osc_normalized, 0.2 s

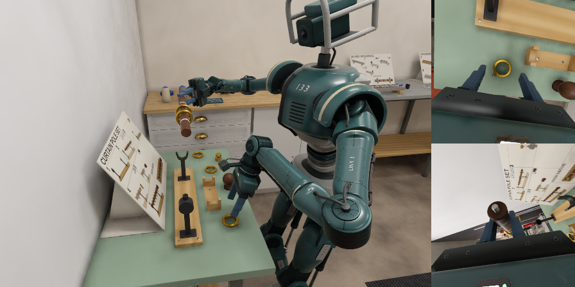R 493 -171 316, 73 68 -8, -13 2 -99, 27. L 365 182 74, 34 -3 -94, -8 -100 0, 72. Base. Camera 518 833 605, -14 -89 -43, -99 16 -1

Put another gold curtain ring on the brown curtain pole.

[0.000, 0.000, 0.000, 0.000, 0.000, 0.000, 1.00, 0.038, -0.006, -0.139, -0.008, -0.011, 0.014, -0.32, 0.000, 0.000, 0.000]
